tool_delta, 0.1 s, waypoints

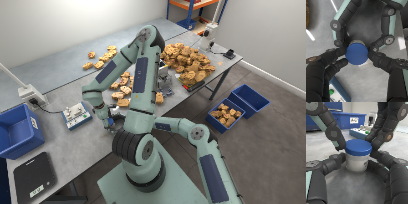R -282 800 406, -98 21 4, 4 0 100, 49, tips 0 -36 176, 15 36 178, -15 35 178. L -292 754 406, 0 100 0, 31 0 -95, 49, tips 0 37 176, 15 -34 178, -15 -34 177. Camera 828, 0 80 60, 100 0 0

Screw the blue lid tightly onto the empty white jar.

R501500500500499500486t500525492i500478494m500479494 L500500503500500581485t500474492i500520495m500519495
